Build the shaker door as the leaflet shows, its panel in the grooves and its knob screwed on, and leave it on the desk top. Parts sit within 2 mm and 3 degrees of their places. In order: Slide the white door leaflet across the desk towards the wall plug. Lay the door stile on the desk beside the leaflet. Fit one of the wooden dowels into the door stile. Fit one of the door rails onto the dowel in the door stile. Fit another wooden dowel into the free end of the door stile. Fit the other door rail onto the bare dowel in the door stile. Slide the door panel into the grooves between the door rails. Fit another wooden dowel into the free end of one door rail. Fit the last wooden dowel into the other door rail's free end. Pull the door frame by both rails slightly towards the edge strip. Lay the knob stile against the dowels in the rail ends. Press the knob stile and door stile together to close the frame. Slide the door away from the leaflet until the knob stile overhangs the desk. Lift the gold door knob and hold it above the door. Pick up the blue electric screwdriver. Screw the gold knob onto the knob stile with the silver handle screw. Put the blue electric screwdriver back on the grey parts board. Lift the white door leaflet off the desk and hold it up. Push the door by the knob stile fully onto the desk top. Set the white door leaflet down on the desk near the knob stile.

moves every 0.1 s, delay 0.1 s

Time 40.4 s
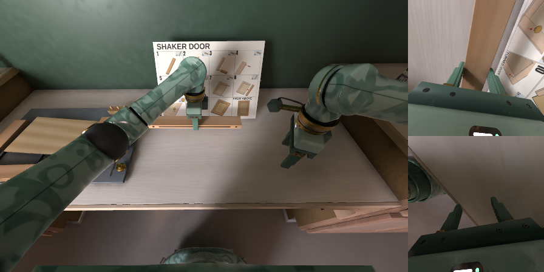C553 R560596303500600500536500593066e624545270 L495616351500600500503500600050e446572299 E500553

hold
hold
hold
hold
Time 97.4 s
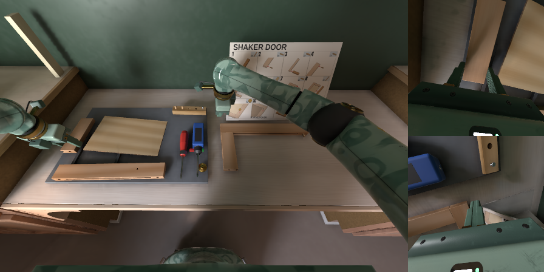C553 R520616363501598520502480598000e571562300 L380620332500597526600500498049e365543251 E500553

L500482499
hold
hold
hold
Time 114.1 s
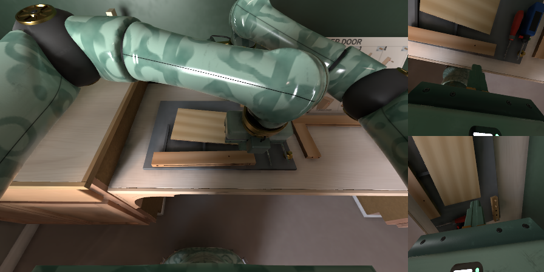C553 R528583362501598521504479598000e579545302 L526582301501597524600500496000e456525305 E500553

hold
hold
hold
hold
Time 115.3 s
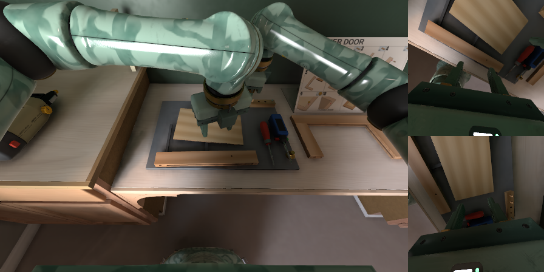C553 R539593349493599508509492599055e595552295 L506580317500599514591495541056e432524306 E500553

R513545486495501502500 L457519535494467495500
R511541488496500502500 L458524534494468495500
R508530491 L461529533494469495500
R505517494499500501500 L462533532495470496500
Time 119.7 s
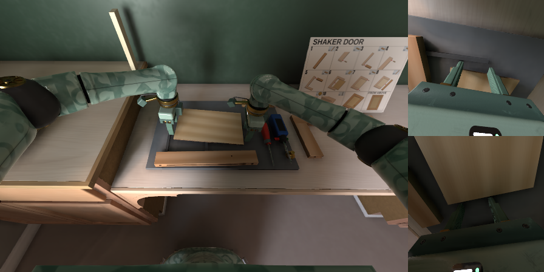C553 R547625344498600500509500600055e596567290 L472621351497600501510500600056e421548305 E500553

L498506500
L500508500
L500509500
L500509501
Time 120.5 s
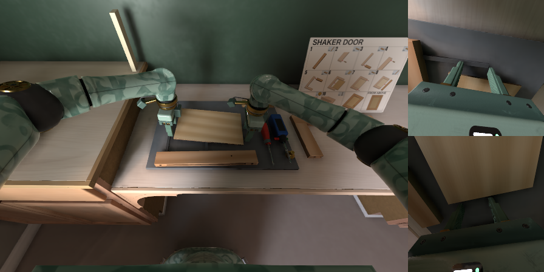C553 R547625345498600500509500600055e595568291 L471623351497600499510501600056e421550305 E500553

R499502499 L500504499
R498500499 L501499499
R495499499 L504497499
R492499500 L508497498
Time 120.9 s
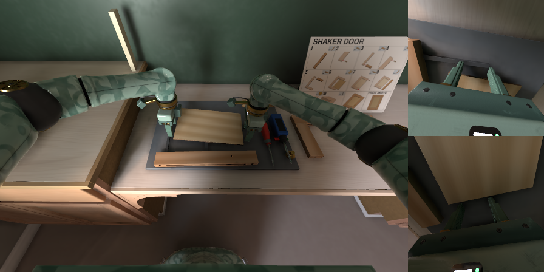C553 R547625344499600500509500600055e596567290 L471623350496600499510501600056e421549304 E500553

R490499500 L509498499
R490499500 L510499499
L510499499500501499500
R490499499
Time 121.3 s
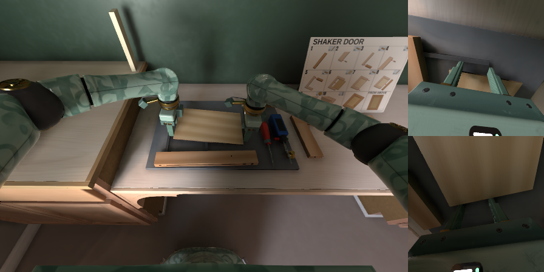C553 R545625344501600500510500600055e594567291 L472623351495600501509500600056e422549305 E500553

hold
hold
R490494499 L510498498
R489490499 L510497497
R488486498 L509495497
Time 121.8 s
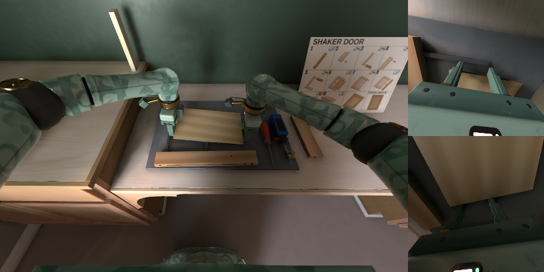C553 R545625344501600500510500600055e594567291 L472623351494600501509500600056e422549305 E500553

R485486496 L506495495
R481490495 L503496494
R478495494 L499498493
R474497493 L496498492
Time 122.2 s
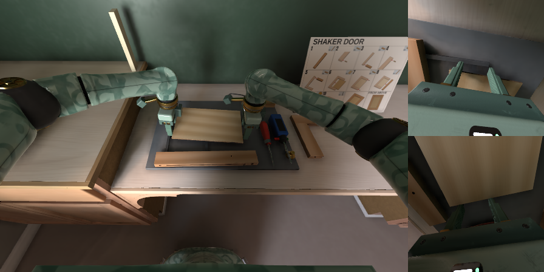C553 R543621343502600500510500600055e593565292 L470621350494600501509500600056e419548304 E500553

R472497492 L493498491
R471497491 L493498490e485496495
R472497491 L493498490
R474497491 L495498491
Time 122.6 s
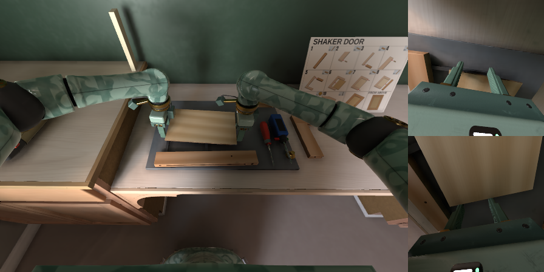C553 R536621341502600500510500600055e589565294 L463622347494600501509499600056e412547302 E500553

R476497492 L497498492
R479497494 L500498493
R483498496 L504499495
R486502497 L508504496
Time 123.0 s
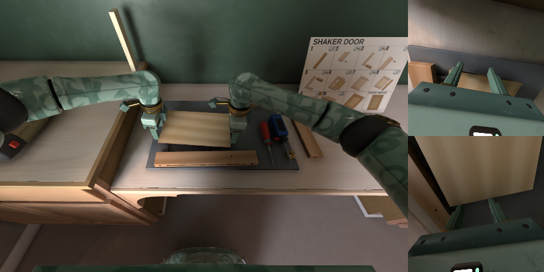C553 R531621339502600500510500600055e587565295 L458622346494600501509500600056e408547300 E500553

R489507497 L510508497
R489505497 L511506497
R490500498 L510501498
R494499498 L506499498
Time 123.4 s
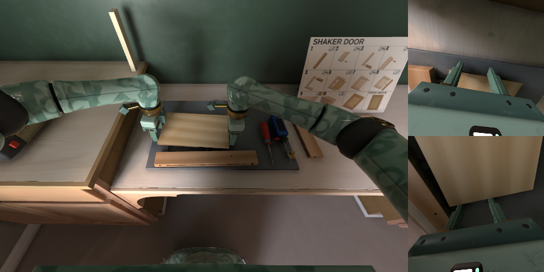C553 R530623339502600500510500600055e586566294 L457624345494600501509500600056e408548300 E500553

R498499498500499505500 L502499498
R499500498501499508500
R498501499501499510500
R495500499501499508500 L506498499
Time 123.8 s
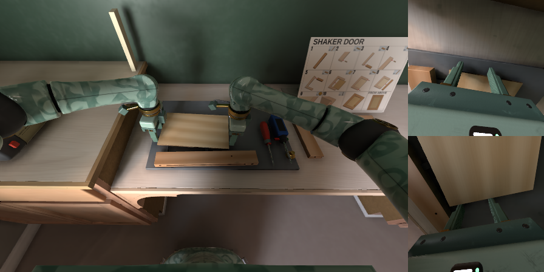C553 R530624339497600500509500600055e589567293 L457624345496600501510500600056e407548299 E500553

R490499499 L510498499
hold
R490499499 L511499498
hold
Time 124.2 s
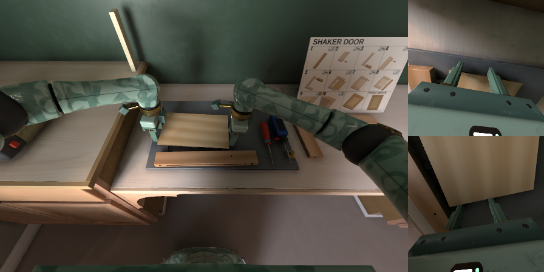C553 R530624339492600501509500600055e590569292 L457624345494600501509500600056e407548300 E500553

L511499498
R490499498
hold
R490498498 L511497498
R490490498 L511490498500501496500
R490481498 L511481498499501494500
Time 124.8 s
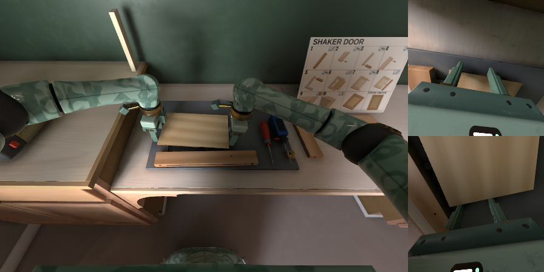C553 R530624339493600501509499600055e590569292 L457624345494600501509500600056e408548300 E500553

R490475498 L511476498499501491500
R490474498 L510475497499501490500
R490475498e499492503 L511476497499501489500
R490476498 L511477498499501489500
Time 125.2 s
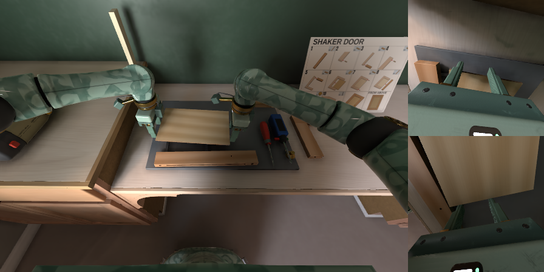C553 R530616339493600501509500600055e591564293 L457616345500600500509500600056e404545298 E500553

R490484497 L511484497
L510492497500501494500
R491497498
L511498498
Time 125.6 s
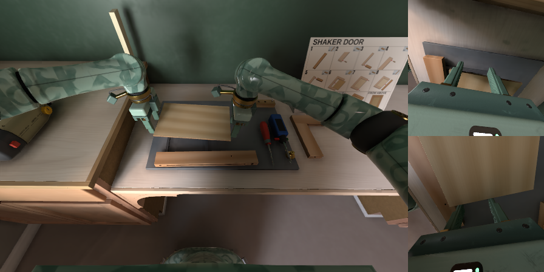C553 R530611339493600501509499600055e591562294 L457611345507600500509500600056e401543297 E500553

hold
hold
hold
B500497500
B499492500
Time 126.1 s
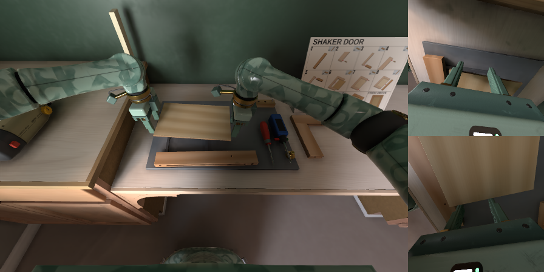C553 R530611339493600501509499600055e591562294 L457611345508600500509500600056e401543297 E500553

B498485500
B497479500
B496473499
B495467499
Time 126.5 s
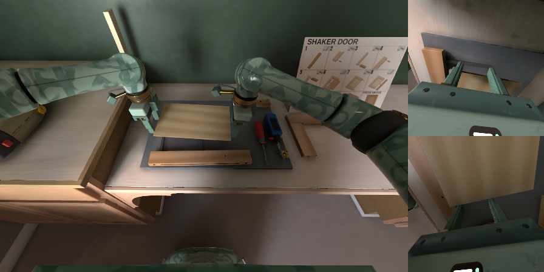C553 R530611339493600501509499600055e590562294 L457611345508600500509500600056e400543297 E500553

B495462499
B494457500
B494452500
B493448499
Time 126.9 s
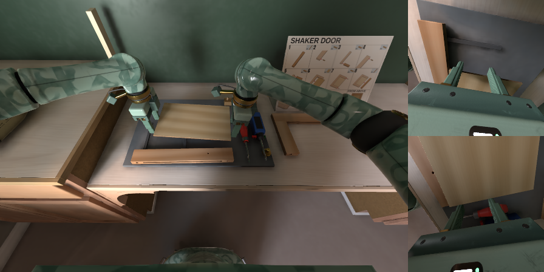C553 R530611339493600501509499600055e589562294 L457611345508600500509500600056e399543297 E500553

B492444499
B491440499
B492437499
B491435499
